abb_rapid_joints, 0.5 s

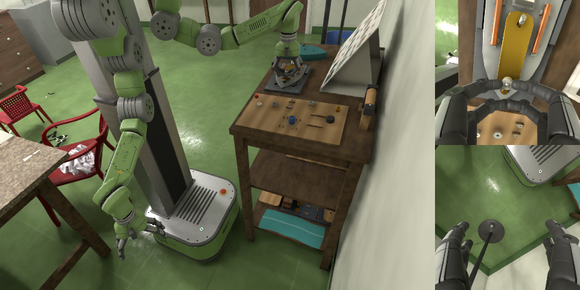R joints 68 -33 36 79 150 99 29, 176 -430 690, 0 0 -100, 60 80 0, 126, tips 18 -74 147, 18 74 147, -18 74 147, -18 -74 147. L joints 23 -27 77 61 124 143 -69, 422 343 912, -1 -1 -100, 98 18 -1, 11, tips 18 13 130, 18 -15 130, -18 -6 130, -18 6 130. Torso joints 738. Base. Camera 692 -651 1483, -42 61 -67, 88 45 -14
T_ROB_R: MoveAbsJ [67.8,-33.1,36.2,79.4,149.6,99.1,28.9], vmax, fine, tool0;
T_ROB_R: g_MoveTo 126.1;
T_ROB_R: Set_thumb [18.4,-73.9,146.7];
T_ROB_R: Set_index [18.4,73.7,146.7];
T_ROB_R: Set_middle [-18.4,73.7,146.7];
T_ROB_R: Set_ring [-18.4,-73.7,146.7];
T_ROB_L: MoveAbsJ [23.3,-27.4,76.8,60.6,123.7,143.3,-69.0], vmax, fine, tool0;
T_ROB_L: g_MoveTo 11.3;
T_ROB_L: Set_thumb [18.2,12.7,129.9];
T_ROB_L: Set_index [18.4,-14.5,129.9];
T_ROB_L: Set_middle [-18.4,-5.6,130.4];
T_ROB_L: Set_ring [-18.4,5.8,130.2];
Set_torso [737.9];
Set_base [0.0,0.0,0.0];

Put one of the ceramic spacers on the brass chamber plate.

T_ROB_R: Set_thumb [18.4,-73.8,146.7];
T_ROB_R: Set_index [18.4,73.6,146.7];
T_ROB_R: Set_middle [-18.4,73.6,146.7];
T_ROB_R: Set_ring [-18.4,-73.6,146.7];
T_ROB_L: MoveAbsJ [23.3,-26.9,74.5,61.5,125.2,141.4,-67.5], vmax, fine, tool0;
T_ROB_L: g_MoveTo 0.0;
T_ROB_L: Set_thumb [18.2,6.8,126.9];
T_ROB_L: Set_index [18.4,-4.5,125.9];
T_ROB_L: Set_middle [-18.4,4.4,125.4];
T_ROB_L: Set_ring [-18.4,-4.2,125.2];
